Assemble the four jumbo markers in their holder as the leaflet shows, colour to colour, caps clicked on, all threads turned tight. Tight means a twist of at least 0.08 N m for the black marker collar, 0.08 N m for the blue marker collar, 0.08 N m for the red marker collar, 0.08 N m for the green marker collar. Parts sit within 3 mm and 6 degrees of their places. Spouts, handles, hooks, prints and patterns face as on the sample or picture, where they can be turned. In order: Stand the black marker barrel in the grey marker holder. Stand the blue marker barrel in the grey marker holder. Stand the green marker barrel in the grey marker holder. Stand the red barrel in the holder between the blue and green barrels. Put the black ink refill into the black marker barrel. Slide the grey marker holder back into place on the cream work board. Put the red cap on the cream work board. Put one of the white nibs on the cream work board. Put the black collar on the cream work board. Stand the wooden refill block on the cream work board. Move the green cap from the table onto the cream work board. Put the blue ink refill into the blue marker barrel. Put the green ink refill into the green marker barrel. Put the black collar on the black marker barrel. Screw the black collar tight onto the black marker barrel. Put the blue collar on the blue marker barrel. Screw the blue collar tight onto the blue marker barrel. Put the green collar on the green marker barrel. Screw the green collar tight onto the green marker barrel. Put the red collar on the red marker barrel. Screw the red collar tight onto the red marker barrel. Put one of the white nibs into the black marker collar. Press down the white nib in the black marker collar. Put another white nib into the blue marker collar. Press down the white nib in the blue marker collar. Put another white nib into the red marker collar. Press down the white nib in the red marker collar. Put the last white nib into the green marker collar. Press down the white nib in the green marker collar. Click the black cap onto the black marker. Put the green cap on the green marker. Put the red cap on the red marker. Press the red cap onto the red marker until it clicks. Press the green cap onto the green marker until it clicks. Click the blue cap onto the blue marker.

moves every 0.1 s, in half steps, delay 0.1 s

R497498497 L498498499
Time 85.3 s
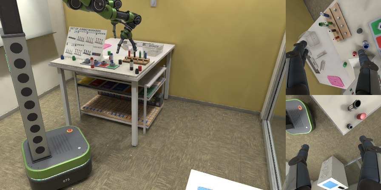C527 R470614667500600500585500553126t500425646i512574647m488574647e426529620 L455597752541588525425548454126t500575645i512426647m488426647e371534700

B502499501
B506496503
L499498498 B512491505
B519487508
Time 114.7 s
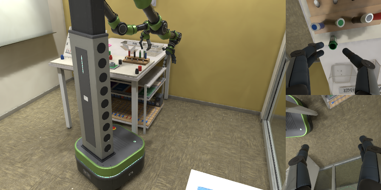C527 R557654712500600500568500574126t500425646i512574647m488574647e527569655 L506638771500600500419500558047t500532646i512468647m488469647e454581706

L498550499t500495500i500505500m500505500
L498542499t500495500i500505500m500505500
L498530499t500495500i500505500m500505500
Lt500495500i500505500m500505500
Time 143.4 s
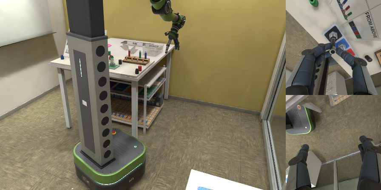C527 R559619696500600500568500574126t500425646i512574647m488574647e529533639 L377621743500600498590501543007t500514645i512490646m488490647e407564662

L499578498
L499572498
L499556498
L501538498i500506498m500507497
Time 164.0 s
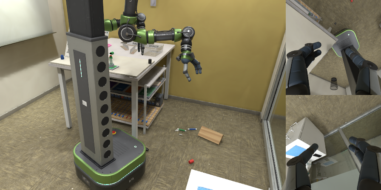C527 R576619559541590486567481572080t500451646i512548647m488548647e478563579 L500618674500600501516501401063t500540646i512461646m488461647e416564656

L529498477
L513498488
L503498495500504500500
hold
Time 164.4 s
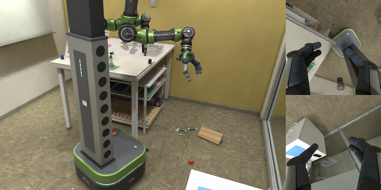C527 R576619559541590486567481572080t500451646i512548647m488548647e478563579 L505618670500600500505500400063t500540646i512461646m488461647e423564658

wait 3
L498500501
L496500501
hold
R496498499
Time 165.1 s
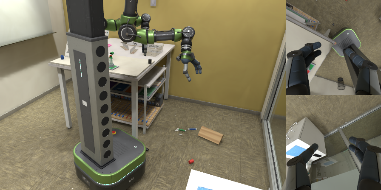C527 R576619559541590486567481572080t500451646i512548647m488548647e478563579 L505618670500600500505500400063t500540646i512461646m488461647e423563658

hold
hold
hold
hold
B500497501
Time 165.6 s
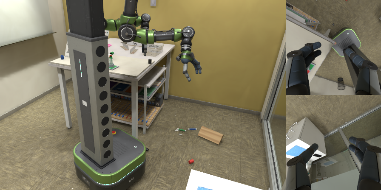C527 R575619559541590486567481572080t500451646i512548647m488548647e478563579 L505618670500600500505500400063t500540646i512461646m488461647e423563658

B501492504
R499498498 B502485507
B503479509
B503473512
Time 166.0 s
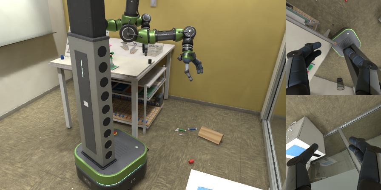C527 R579619559541590486566481573080t500451646i512548647m488548647e481563578 L507618669500600500506500400063t500540646i512461646m488461647e425563656

B504468515
B504463517
B505458519
B506453521
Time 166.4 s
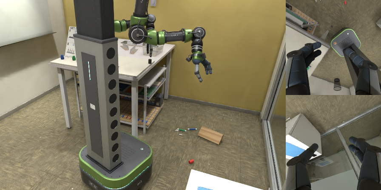C527 R593619557542590488562481576080t500451646i512548647m488548647e493563572 L516618663500600500510500401063t500540646i512461646m488461647e433563648

B507449523
B507445525
B508442527
B509439528
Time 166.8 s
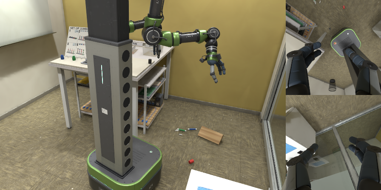C527 R614619555543590491557481580080t500451646i512548647m488548647e512563563 L530618656500600500518500402063t500540646i512461646m488461647e448563635

B509437529
B509435530
B509433530
B509432530
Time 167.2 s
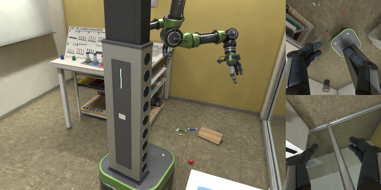C527 R641619555543590495550481585080t500451646i512548647m488548647e538563555 L548618648500600500526500403063t500540646i512461646m488461647e468563621

B509432531
B509433531
B509434530
B509435529
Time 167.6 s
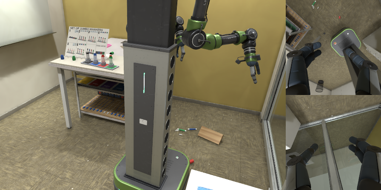C527 R669619557543590499542481589080t500451646i512548647m488548647e566563548 L568618641500600500535500406063t500540646i512461646m488461647e490563607

B509437529
B508439528
B508442527
B507446525
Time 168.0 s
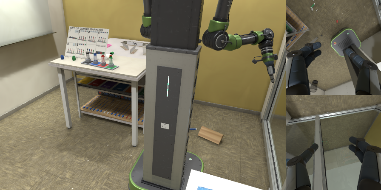C527 R694619562543590502534481592080t500451646i512548647m488548647e593563544 L586618637500600500543500409063t500540646i512461646m488461647e512563596

B507450523
B506454521
B505458519
B504464516
